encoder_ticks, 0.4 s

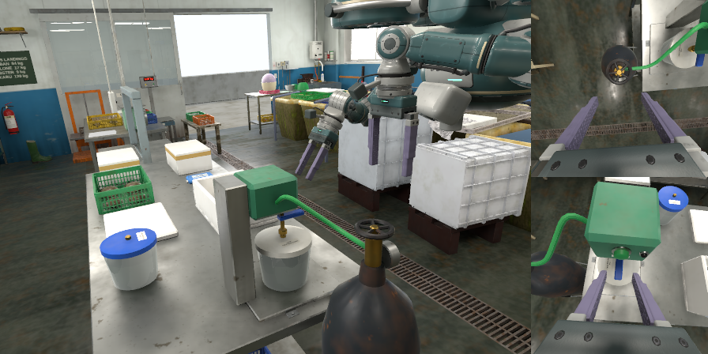R joints 2 40 -13 125 -155 82 31, 371 -249 324, 56 0 -83, 0 -100 0, 47. L joints 85 20 -78 86 -96 100 64, 370 72 431, 0 0 -100, 0 -100 0, 80. Torso joints 850. Camera 886 580 653, -40 -86 -32, -89 44 -6
2076,2502,1905,3467,285,2978,2397,47,3012,2279,1166,3023,961,3188,2781,80,850

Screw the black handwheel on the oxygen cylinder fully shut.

2081,2502,1909,3473,290,2990,2396,47,3018,2278,1168,3021,965,3192,2780,80,809
